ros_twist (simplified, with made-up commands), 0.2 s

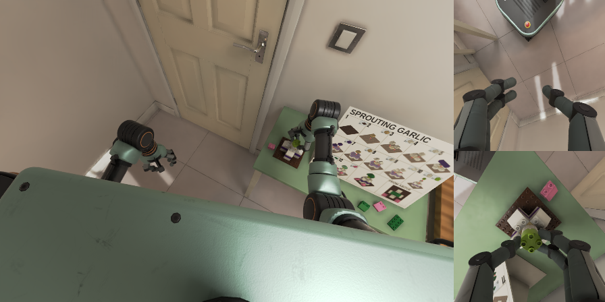R 534 -225 839, 4 1 -100, 90 44 4, 21, tips 0 -19 144, 12 21 145, -12 18 145. L 314 310 868, 0 0 -100, -67 74 0, 42, tips 0 30 146, 12 -29 147, -12 -28 146. Base. Camera 106 14 1532, 43 8 -90, 19 -98 0

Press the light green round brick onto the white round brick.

right_twist: {linear: {x: 0.001, y: -0.001, z: -0.001}, angular: {x: 0.00, y: 0.00, z: 0.00}}
right_gripper: {position: 0.006}
right_thumb: {thumb_x: 0.000, thumb_y: 0.000, thumb_z: 0.000}
right_index: {index_x: 0.000, index_y: 0.000, index_z: 0.000}
right_middle: {middle_x: 0.000, middle_y: 0.000, middle_z: 0.000}
left_twist: {linear: {x: 0.000, y: 0.000, z: 0.000}, angular: {x: -0.01, y: -0.01, z: 0.00}}
left_gripper: {position: 0.042}
left_thumb: {thumb_x: 0.000, thumb_y: 0.000, thumb_z: 0.000}
left_index: {index_x: 0.000, index_y: 0.000, index_z: 0.000}
left_middle: {middle_x: 0.000, middle_y: 0.000, middle_z: 0.000}
cmd_vel: {linear: {x: 0.000, y: 0.000}, angular: {z: 0.00}}
